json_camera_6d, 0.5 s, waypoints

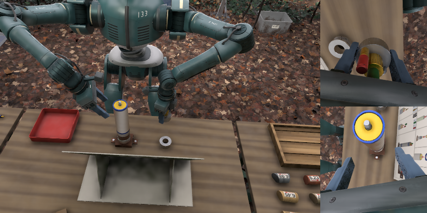R -204 0 867, 46 52 72, 22 71 -66, 75. L 19 42 1037, -3 68 73, 45 -65 62, 54. Base. Camera 1633, 4 -68 -73
{"right": {"position": [-0.204, 0.000, 0.867], "rotation": [0.858, -0.468, -0.212, 0.224, 0.713, -0.664], "gripper": 0.075}, "left": {"position": [0.019, 0.042, 1.037], "rotation": [-0.893, -0.349, 0.283, 0.449, -0.646, 0.617], "gripper": 0.054}, "base": [0.000, 0.000, 0.000]}

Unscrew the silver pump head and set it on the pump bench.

{"right": {"position": [-0.149, -0.042, 0.842], "rotation": [0.974, -0.184, 0.133, 0.225, 0.713, -0.664], "gripper": 0.075}, "left": {"position": [0.016, 0.093, 1.093], "rotation": [-0.818, -0.444, 0.365, 0.574, -0.589, 0.570], "gripper": 0.044}, "base": [0.000, 0.000, 0.001]}
